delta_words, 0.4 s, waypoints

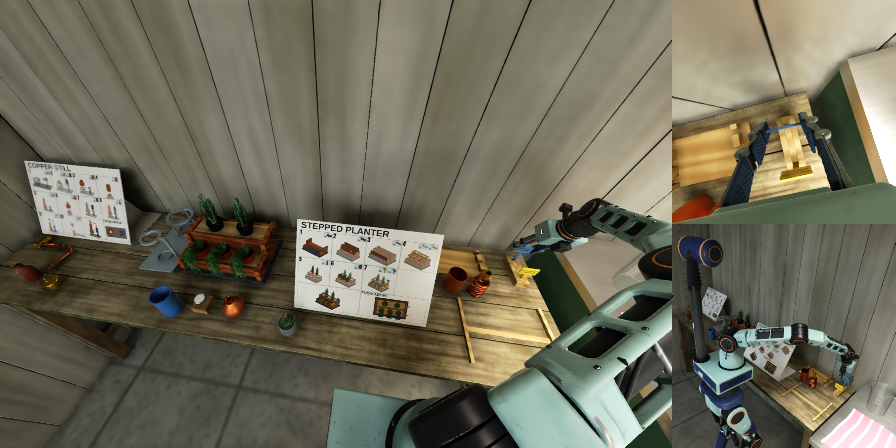R 662 657 538, 6 92 39, 99 0 -15, 53. Base. Camera 759, 0 71 71, 100 0 0

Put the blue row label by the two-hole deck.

R left 11 up 90 away 1 tipaway 0 close 10 B500500500
